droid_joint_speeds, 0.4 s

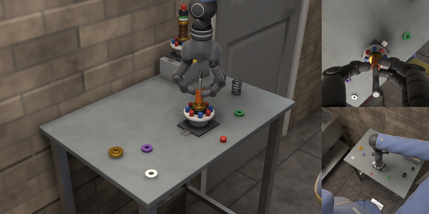R joints 119 18 -108 122 -68 19 -19, 570 46 112, 0 -1 -100, -84 -54 0, 14, tips 0 -21 159, 15 16 161, -15 15 160. Torso joints 591. Camera -57 929 686, 57 -65 -50, -75 -66 -1

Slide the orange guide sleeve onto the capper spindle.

[0.00, 0.00, 0.00, 0.00, 0.00, 0.00, 0.00, 0.77, 0.000, -0.031, 0.003, 0.000, 0.035, 0.000, 0.000, 0.039, 0.000, 0.000]
